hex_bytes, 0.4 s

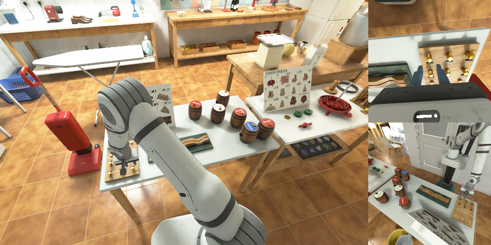R -286 776 457, -5 98 21, -96 1 -26, 34. Base. Head -11 45. Camera 853, 0 71 70, 100 0 0

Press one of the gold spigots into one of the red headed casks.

8578038FF7E5816825B02800800800800800
